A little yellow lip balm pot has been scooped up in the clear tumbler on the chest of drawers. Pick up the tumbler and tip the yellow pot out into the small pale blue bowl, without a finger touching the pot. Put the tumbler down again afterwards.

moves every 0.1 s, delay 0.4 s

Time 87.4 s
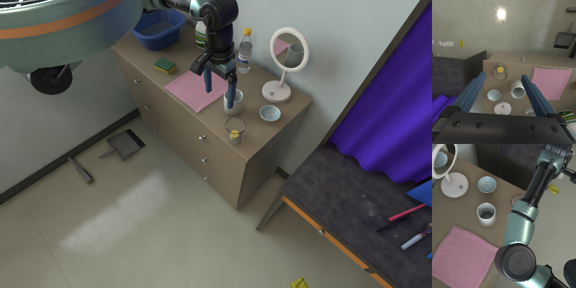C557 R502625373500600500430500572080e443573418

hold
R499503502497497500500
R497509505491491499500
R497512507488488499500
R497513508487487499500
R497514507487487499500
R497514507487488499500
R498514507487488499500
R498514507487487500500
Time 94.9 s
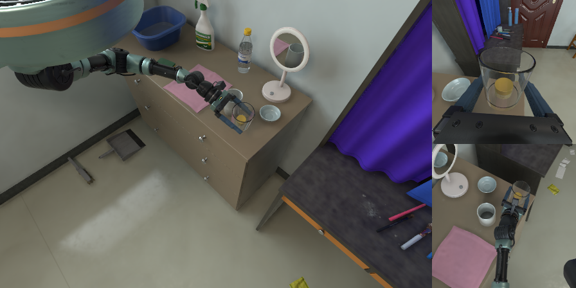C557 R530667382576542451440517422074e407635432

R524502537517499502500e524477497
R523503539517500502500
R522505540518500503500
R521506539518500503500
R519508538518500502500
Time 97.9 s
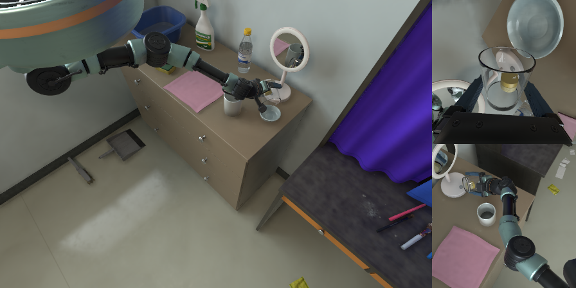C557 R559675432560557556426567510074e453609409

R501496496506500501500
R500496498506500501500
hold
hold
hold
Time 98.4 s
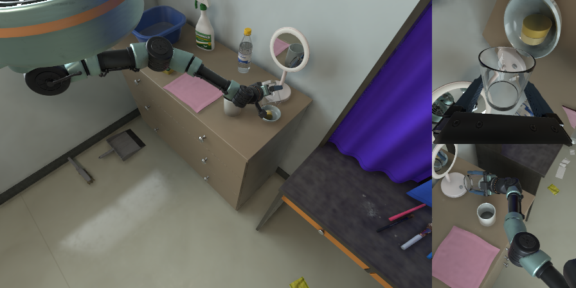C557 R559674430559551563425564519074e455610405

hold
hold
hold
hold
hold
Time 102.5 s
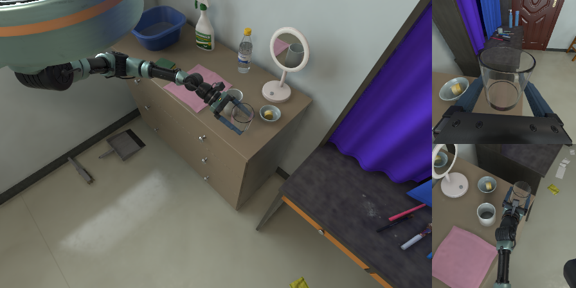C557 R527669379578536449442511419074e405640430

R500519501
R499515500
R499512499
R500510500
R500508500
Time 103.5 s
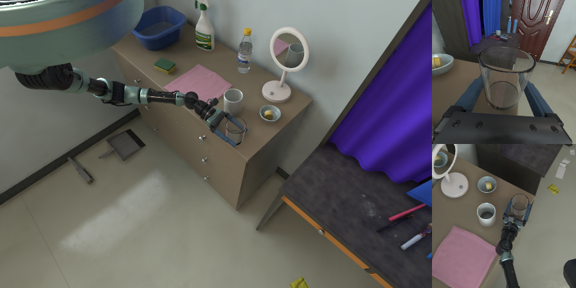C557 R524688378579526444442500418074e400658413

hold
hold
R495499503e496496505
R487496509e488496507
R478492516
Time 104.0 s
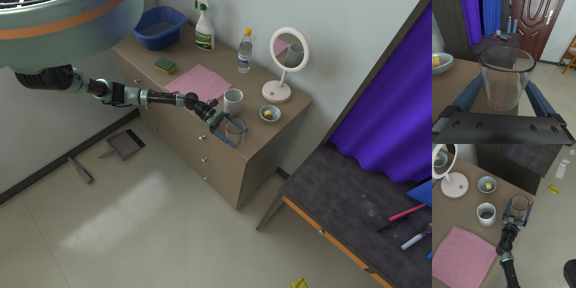C557 R524688378579526444442500418080e400658412

R469488522
R466483525
R468478524
R474474518500501500500
R481472513e481486514
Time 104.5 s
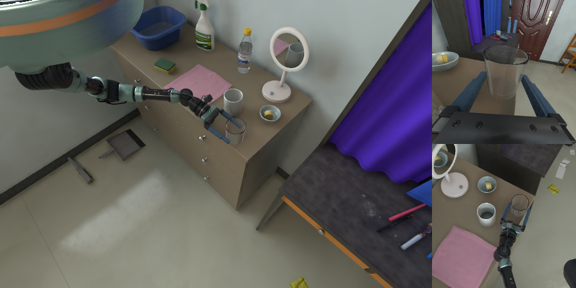C557 R517686383579526444442500418080e394657415

R489478507
R496490503
hold
R500500500
hold
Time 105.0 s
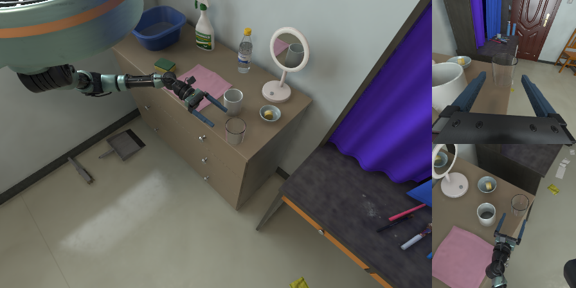C557 R503673394579526444442500418080e378652420

hold
hold
hold
hold
hold
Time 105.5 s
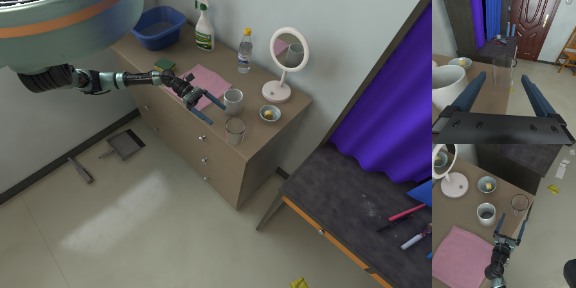C557 R502672394579526444442500419080e377651421

hold
hold
hold
hold
hold
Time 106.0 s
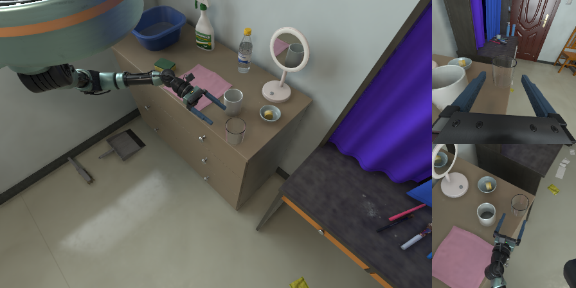C557 R502672394579526444442500419080e377651421

done
